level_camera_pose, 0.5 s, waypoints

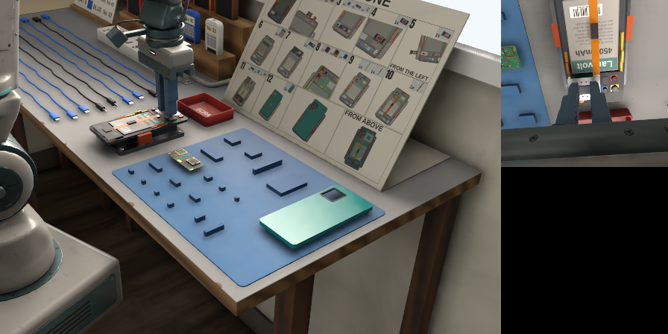R -136 458 994, 0 100 1, -63 0 78, 13. Camera 509, 2 50 86, 100 -3 0
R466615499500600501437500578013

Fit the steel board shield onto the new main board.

R466618499500600501438500578000
